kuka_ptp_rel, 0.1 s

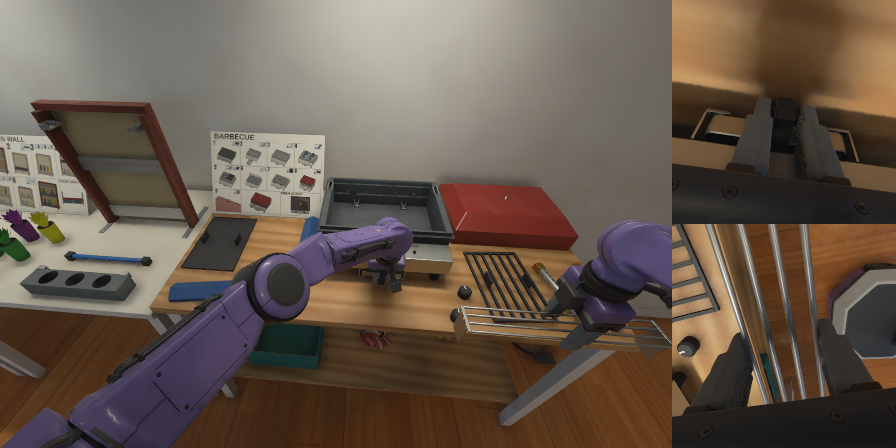R joints 107 68 74 104 -49 -107 -29, 490 -336 947, 0 0 -100, -99 -14 0, 55. L joints 89 -13 44 32 -40 -69 67, 661 2 791, 21 3 -98, -13 99 0, 23. Torso joints 715. Base. Camera 132 18 1439, 74 17 -65, 22 -98 0

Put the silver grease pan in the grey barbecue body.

R: GRIP(45.2)
L: GRIP(24.3)
